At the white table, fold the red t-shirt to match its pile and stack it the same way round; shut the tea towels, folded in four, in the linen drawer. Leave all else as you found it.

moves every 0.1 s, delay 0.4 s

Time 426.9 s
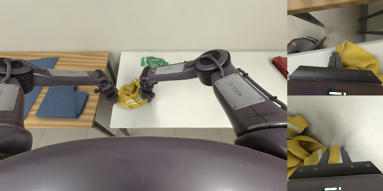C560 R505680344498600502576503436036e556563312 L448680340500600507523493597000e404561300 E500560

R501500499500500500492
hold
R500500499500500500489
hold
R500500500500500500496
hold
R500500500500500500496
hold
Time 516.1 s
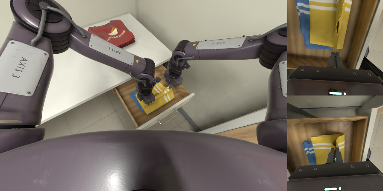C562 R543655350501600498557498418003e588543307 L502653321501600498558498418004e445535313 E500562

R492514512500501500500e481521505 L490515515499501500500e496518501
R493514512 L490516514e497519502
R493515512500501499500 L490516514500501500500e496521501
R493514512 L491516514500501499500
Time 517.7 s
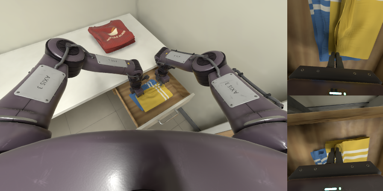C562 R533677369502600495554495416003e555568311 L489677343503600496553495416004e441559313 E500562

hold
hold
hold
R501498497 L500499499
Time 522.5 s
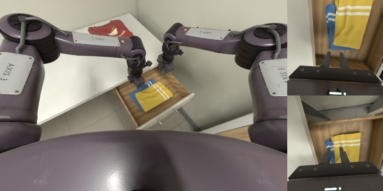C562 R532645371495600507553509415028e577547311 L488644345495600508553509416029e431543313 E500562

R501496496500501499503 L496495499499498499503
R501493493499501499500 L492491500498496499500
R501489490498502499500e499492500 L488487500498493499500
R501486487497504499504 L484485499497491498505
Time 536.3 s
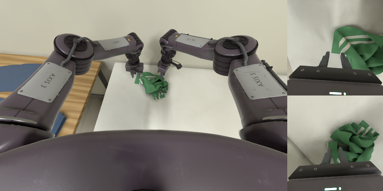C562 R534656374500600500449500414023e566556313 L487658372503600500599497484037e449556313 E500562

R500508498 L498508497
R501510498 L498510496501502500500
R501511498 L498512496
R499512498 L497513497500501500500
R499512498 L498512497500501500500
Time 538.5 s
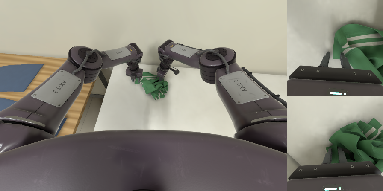C562 R534669374500600500449500414019e559565312 L486670372503600500598497481032e453564311 E500562

R501499499500500500497 L499500497500500501496
L500500496
R500499498500500500496 L501500496500500500496
R501499498
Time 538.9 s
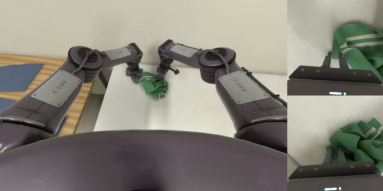C562 R534669374500600500449500414016e559565312 L485670372503600500598497481024e453564312 E500562

R501499499500501499497 L500500497500500500496
L501500497
R501498498501500500497 L501500496500500501497
R502499498 L501500496
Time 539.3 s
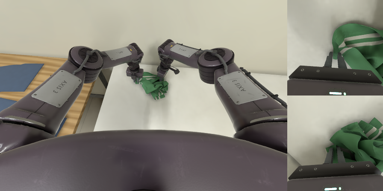C562 R534669375500600500449500414012e558565312 L486670371503600500598497480016e453564311 E500562

R502499499 L501500496499500500497
hold
R501499498500500500495 L500501497
R501499498
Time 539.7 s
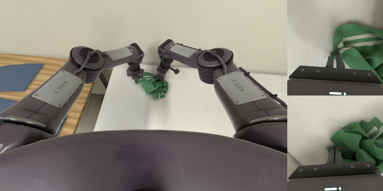C562 R535669376500600500448500415002e558565312 L487670371503600501598498480008e454564311 E500562

L501500496
R501499498 L501501496
R501499499 L501501496
hold
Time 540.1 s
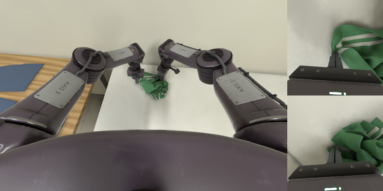C562 R535669376500600500448500414002e557566312 L488670371503600500598497480000e456565311 E500562

hold
hold
hold
hold
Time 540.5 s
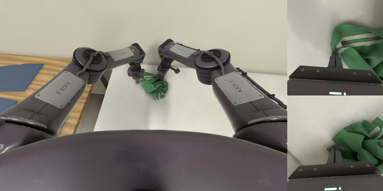C562 R535669377500600500448500414002e556566312 L488670371503600500598497480000e456565311 E500562

R501498496
hold
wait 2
L499497497
L499493497500500500516
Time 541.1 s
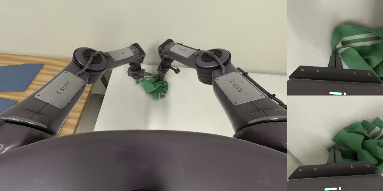C562 R536669377500600500448500414002e556566312 L489670371503600500598497480000e456565311 E500562

L497489496
L495488495500499500534
L495489496
L495493496
hold
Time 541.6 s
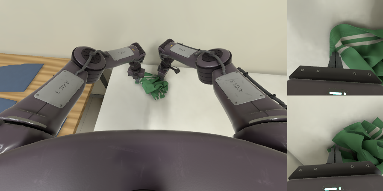C562 R536669376500600500448500414002e557566311 L489669371503600500598497480000e455564311 E500562

L499498497
hold
hold
hold
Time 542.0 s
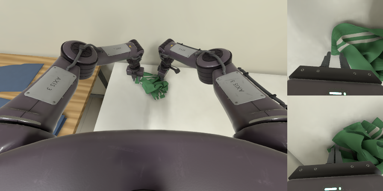C562 R536669376500600500448500414002e557566312 L487665370503600500598497481034e450560313 E500562

L489498501
L481499503500500501500
L484504502
L493509499
L498510498
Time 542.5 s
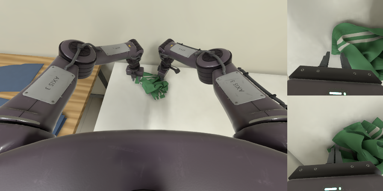C562 R536669376500600500448500414002e557566312 L487665370503600500598497481034e450560313 E500562

L500507497
L502504497
L505501497
L506499497
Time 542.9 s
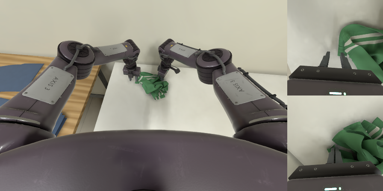C562 R536669376500600500448500414002e557566311 L481667371502600499598498481034e449561312 E500562

L507499496
L507499496
L506499496
L503500496
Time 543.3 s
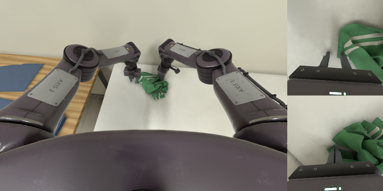C562 R536669376500600500448500414002e557566311 L482669371502600500598498481034e451563312 E500562

L501501497
L499501498
L499501497
hold
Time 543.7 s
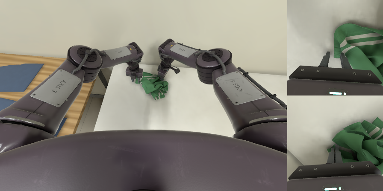C562 R536669376500600500448500414002e557566311 L486669371502600500598498481034e453564311 E500562

hold
L498500497500500500496
hold
L499500497500500500493
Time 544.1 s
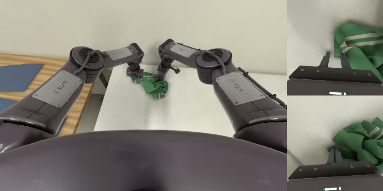C562 R536669376500600500448500414002e557566312 L486670371502600500598498481034e454564311 E500562

hold
L500500497500500500496
hold
L500500496500500501497
L501500496
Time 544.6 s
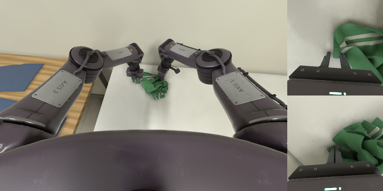C562 R536669376500600500448500414002e557566312 L486670371502600500598498481027e454564311 E500562

L501500497500500500497
hold
L500500496500500500496
hold
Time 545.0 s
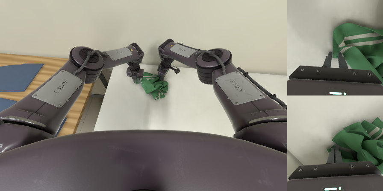C562 R536669376500600500448500414002e557566312 L487670371502600500598498481020e454564311 E500562

L500500497500500500497
L501500497
L501500496500500501497
hold
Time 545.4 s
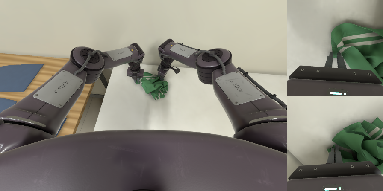C562 R536669376500600500448500414002e557566312 L488670371502600500598498481013e454564311 E500562

L500500497500500500497
L501500497
hold
L500500496
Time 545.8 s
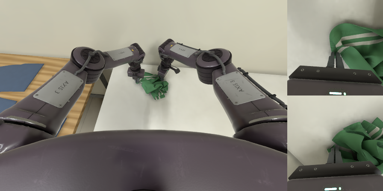C562 R536669376500600500448500414002e557566312 L488670371502600500598498481005e455564311 E500562

L501500496
hold
L501500496
hold
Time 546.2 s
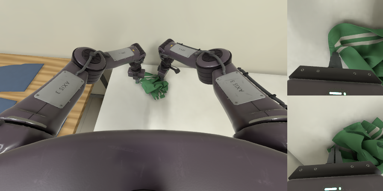C562 R536669376500600500448500414002e557566312 L489670371502600500598498481000e456565311 E500562

hold
hold
L495500496
L492500496
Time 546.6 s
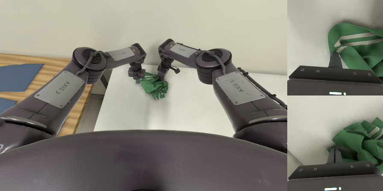C562 R536669376500600500448500414002e557566312 L489670370502600500598498481000e456565311 E500562

L489500496
L488500496
L487500496
L488500496
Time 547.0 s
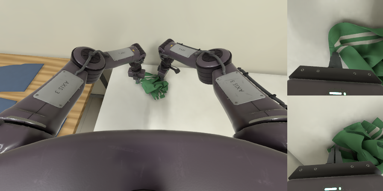C562 R536669376500600500448500414002e556566312 L489670370502600500598498481000e455564311 E500562

L488500496
L489500497
L492500497
L494499497
